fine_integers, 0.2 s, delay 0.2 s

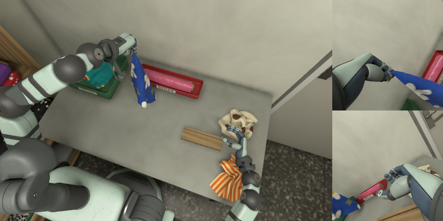R 463 -409 167, 34 94 -1, 94 -34 -1, 39, tips 12 14 105, 18 66 105, 3 66 106, -10 65 102. L 547 11 412, 37 2 -93, -89 28 -35, 0, tips 10 -36 105, 17 -42 105, 3 -42 106, -11 -39 102. Base. Camera 141 -262 957, 39 15 -91, 34 -94 -1
46290,-40935,16653,-14710,-10174,-14488,3935,1229,1360,10459,1790,6553,10534,307,6558,10553,-1012,6537,10210,54679,1076,41151,-16838,22491,-3068,0,958,-3578,10461,1716,-4165,10529,273,-4180,10560,-1093,-3866,10172,0,0,0

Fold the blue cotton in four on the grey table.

46310,-40951,16664,-14713,-10171,-14488,3916,1247,1426,10460,1787,6572,10536,310,6567,10551,-1009,6554,10212,54975,1838,41011,-19770,21922,-5449,0,1485,-5501,9660,1601,-2866,9968,354,-3653,10301,-1093,-3859,10172,-3,-5,2
